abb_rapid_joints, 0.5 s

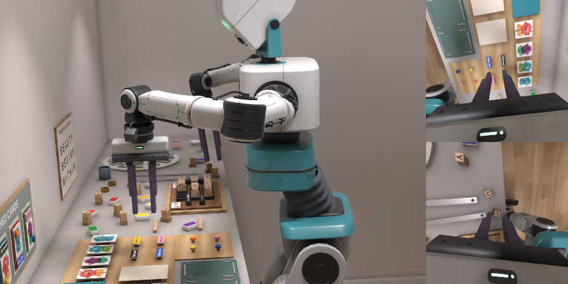R joints 101 79 -102 138 97 -91 -26, 270 -295 892, -12 1 -99, -99 11 12, 32. L joints 128 81 -121 119 -82 93 -44, 359 380 942, 0 0 -100, 99 15 0, 31. Torso joints 326. Base. Camera 24 1796 1422, 11 -97 -22, -99 -11 -4
T_ROB_R: MoveAbsJ [100.7,79.2,-101.8,137.5,96.7,-90.9,-25.7], vmax, fine, tool0;
T_ROB_R: g_MoveTo 31.5;
T_ROB_L: MoveAbsJ [128.1,80.9,-121.2,119.3,-81.8,93.0,-44.3], vmax, fine, tool0;
T_ROB_L: g_MoveTo 31.5;
Set_torso [325.5];
Set_base [0.0,0.0,0.0];

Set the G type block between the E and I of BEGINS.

T_ROB_R: MoveAbsJ [95.5,80.1,-104.7,138.1,89.7,-85.9,-25.5], vmax, fine, tool0;
